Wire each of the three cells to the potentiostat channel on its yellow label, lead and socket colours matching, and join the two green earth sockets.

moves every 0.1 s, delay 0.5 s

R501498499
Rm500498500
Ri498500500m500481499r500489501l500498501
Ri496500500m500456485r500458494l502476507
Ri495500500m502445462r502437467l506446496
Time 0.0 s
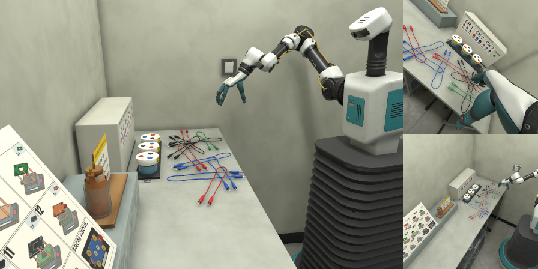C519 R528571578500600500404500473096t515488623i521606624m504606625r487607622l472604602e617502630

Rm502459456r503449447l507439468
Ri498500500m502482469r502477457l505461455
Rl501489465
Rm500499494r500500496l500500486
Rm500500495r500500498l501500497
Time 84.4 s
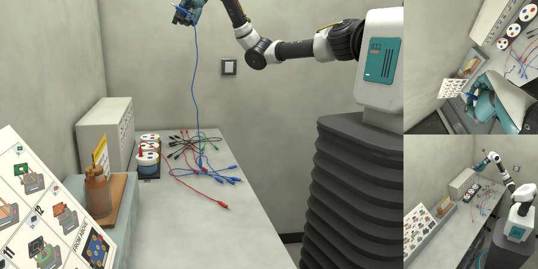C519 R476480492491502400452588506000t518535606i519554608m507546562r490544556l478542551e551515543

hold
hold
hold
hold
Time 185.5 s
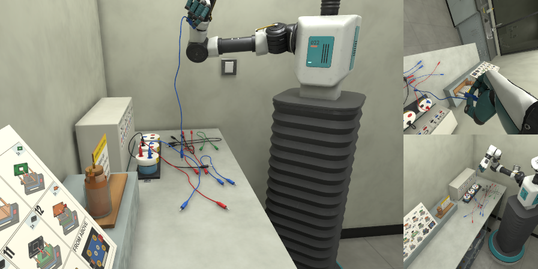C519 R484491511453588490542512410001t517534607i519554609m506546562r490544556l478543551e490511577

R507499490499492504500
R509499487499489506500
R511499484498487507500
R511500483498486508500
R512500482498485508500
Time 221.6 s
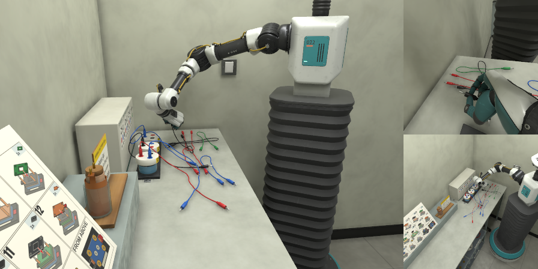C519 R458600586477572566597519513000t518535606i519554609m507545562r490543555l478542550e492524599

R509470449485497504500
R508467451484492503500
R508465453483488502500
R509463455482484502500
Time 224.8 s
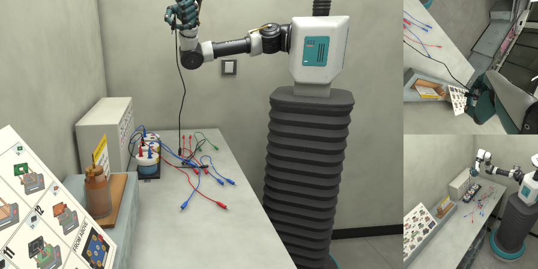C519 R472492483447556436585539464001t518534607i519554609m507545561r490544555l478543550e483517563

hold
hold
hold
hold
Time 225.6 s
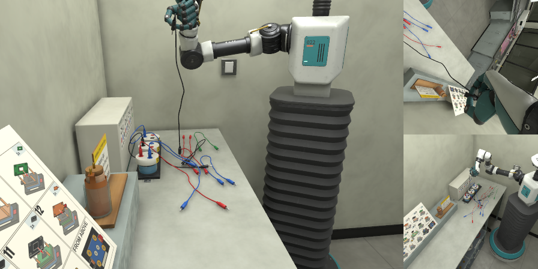C519 R472492483447556436585539464001t518534607i519554609m507545562r490543556l478542551e483517564

hold
R502498499
R506498497500499500500
R512498495499498499500
R519498492498496498500
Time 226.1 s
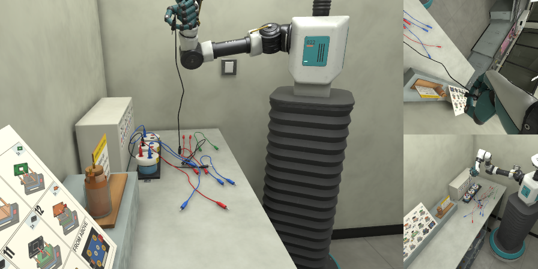C519 R472492483447556436585539464001t518534607i519554609m507545562r490543556l478542551e483517564

R524498490497495497500
R529499487497494496500
R533499485496493495500
R538499482495492493500
R543499481495491491500
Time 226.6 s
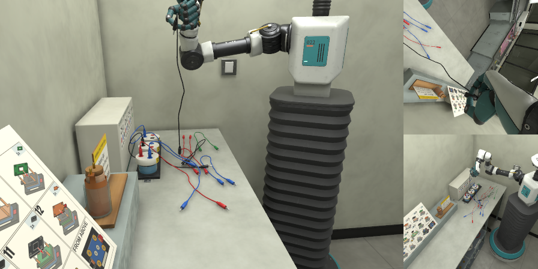C519 R474492482448556435585539465001t518534607i519554609m507545562r490543556l478542551e483517562

R547499479495490488500
R549498478495490486500
R549499477495489484500
R548499478495489483500
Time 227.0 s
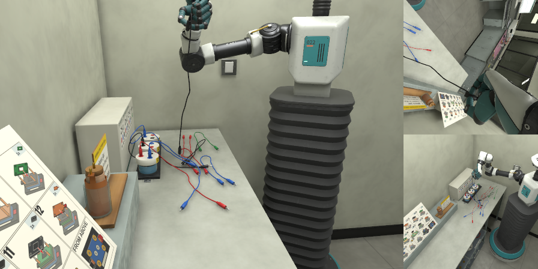C519 R485492476457555429590533471001t518534607i519554609m507545562r490543556l478542551e484520558

R548499478496489481500
R549499478498489479500
R548500478499489477500
R547500479500489475500
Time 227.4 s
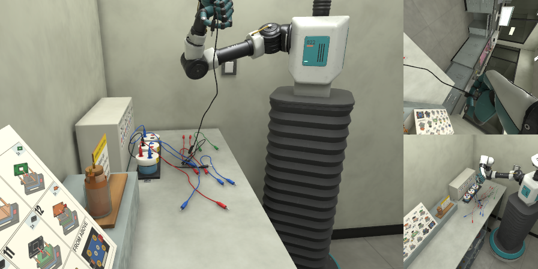C519 R504492468476555420597515482001t518534607i519554609m507545562r490543556l478542551e488526548

R546500480501489474500
R543499481502490475500
R533499486502492480500
R523499491501495486500
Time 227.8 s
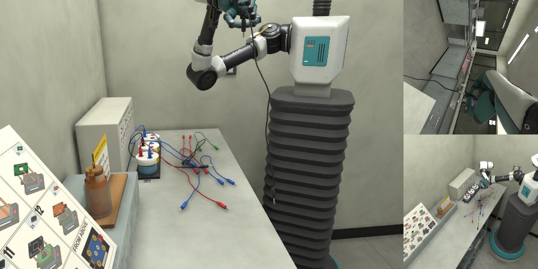C519 R525493458504554416599488497001t518534607i519554609m507545562r490543556l478542551e496536535

R512499496501497493500
R505498499500499498500
hold
hold
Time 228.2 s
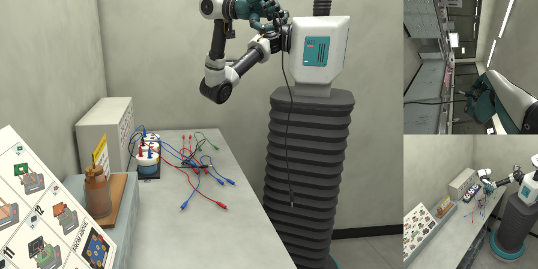C519 R545493449536548420588453511001t518534607i519554609m507545562r490543556l478542551e509547523

hold
hold
R503499501
hold
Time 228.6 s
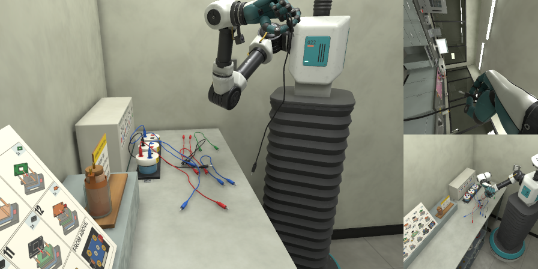C519 R551493447546544423580442515001t518534607i519554609m507545562r490543556l478542551e515550520

hold
R502498501
hold
hold
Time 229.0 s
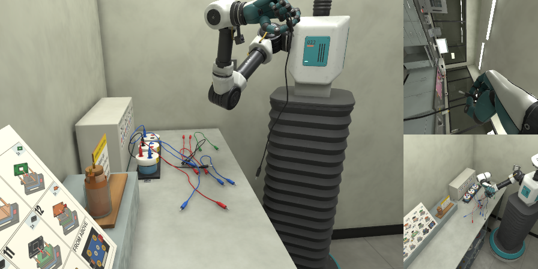C519 R551493447546543422580442515001t518534607i519554609m507545562r490543556l478542551e515550520

hold
hold
hold
hold
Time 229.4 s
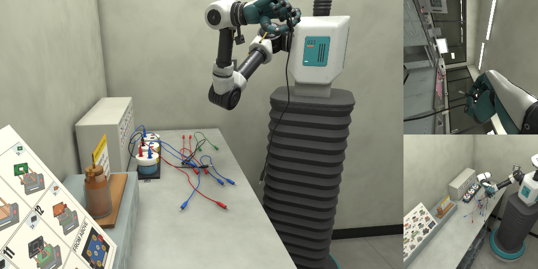C519 R551493447546543422580442515001t518534607i519554609m507545562r490543556l478542551e515550520

B501501494
B503503481
B507506464
B510508449
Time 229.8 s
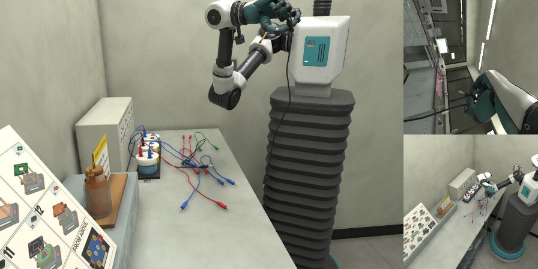C519 R551493447545543422580442515001t518534607i519554609m507545562r490543556l478542551e515550520

B511509439
B512510434
B512510434
B512510438
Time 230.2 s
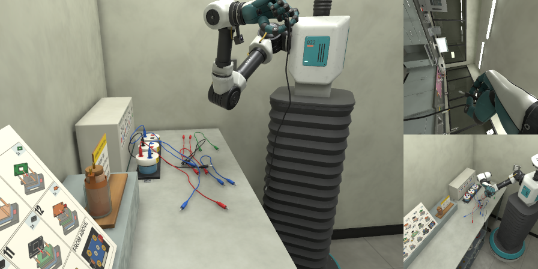C519 R549493448544543421581442513001t518534607i519554609m507545562r490543556l478542551e515550522

B510508448
B507506462
B503503479
hold
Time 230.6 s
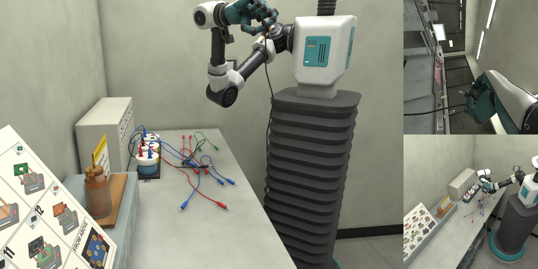C519 R534493453530543415582442499001t518534607i519554609m507545562r490543556l478542551e513550532

hold
hold
hold
hold
